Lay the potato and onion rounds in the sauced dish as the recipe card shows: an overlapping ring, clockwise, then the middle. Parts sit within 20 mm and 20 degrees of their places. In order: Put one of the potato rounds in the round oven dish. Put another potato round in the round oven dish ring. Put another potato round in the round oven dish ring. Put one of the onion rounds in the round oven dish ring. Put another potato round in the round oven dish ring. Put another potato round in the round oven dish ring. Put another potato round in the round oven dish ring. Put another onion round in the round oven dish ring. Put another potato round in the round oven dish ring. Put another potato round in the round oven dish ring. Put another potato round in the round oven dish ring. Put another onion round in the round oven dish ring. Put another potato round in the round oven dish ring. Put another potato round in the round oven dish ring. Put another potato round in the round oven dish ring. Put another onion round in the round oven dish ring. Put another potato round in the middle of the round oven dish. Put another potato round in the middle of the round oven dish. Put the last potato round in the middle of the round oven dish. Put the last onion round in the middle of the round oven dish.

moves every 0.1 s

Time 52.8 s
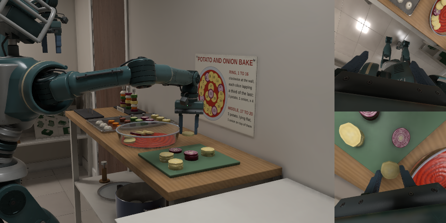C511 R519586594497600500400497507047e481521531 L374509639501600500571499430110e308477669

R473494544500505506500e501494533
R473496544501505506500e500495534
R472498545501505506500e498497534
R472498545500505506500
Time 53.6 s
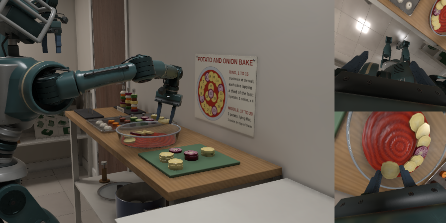C511 R493583633478598501405479521047e478521563 L374509639501600500571499430110e308477669

R480499533501503503500
R487500522
R494500511500500500500
hold
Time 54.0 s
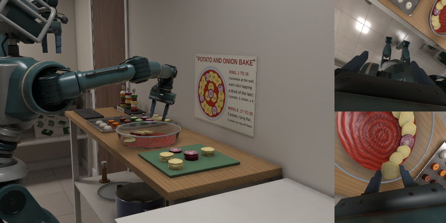C511 R487583644476597502406476523047e474523572 L374509639501600500571499430110e308477669

hold
hold
hold
R499508500
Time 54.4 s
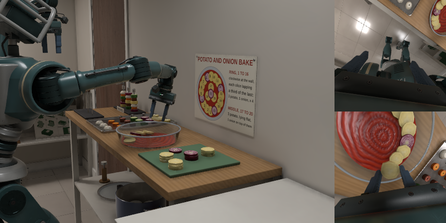C511 R487583644476597502406476523047e474523572 L374509639501600500571499430110e308477669

R498517500
R497527500
R496532500
R496527500
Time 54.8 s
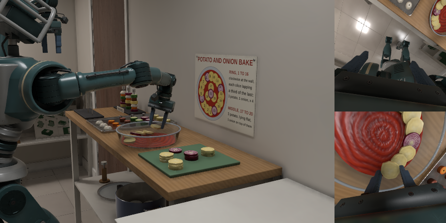C511 R485594644476597502406476523047e475528572 L374509639501600500571499430110e308477669

R498516500500500500510
R499506500
R500502500
hold
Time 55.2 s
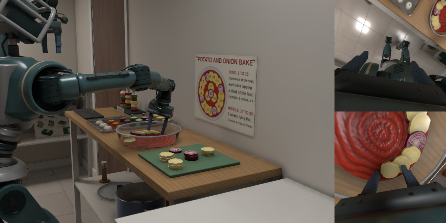C511 R485598644476597502406476523057e475530573 L374509639501600500571499430110e308477669

hold
hold
R501491500
R503480499500500500509
R506468493
